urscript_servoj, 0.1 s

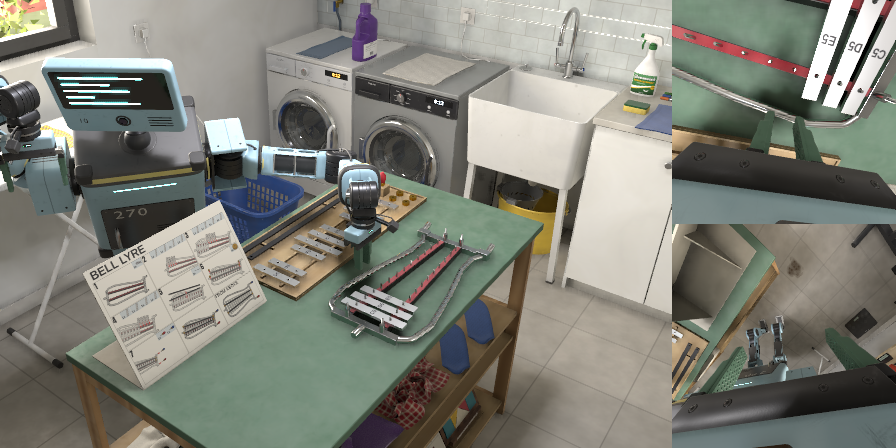R joints 14 140 55 101 -36 102 -131, 361 -238 385, 0 0 -100, 0 -100 0, 110. L joints 98 76 -56 90 -96 103 48, 474 540 84, 1 1 -100, 60 -80 0, 27. Torso joints 378. Base. Camera 1956 20 1145, -82 25 -51, 29 96 0
servoj([0.2515, 2.4371, 0.9536, 1.7703, -0.6209, 1.7843, -2.2867]) # right
rq_move(0) # right
servoj([1.7081, 1.3266, -0.9836, 1.5639, -1.6716, 1.7915, 0.8461]) # left
rq_move(192) # left
set_torso([0.378])
set_base([0.000, 0.000, 0.0000])

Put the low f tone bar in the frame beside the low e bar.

servoj([1.6414, 1.4780, -0.9700, 1.7790, -1.5749, 1.7397, 0.9372]) # left
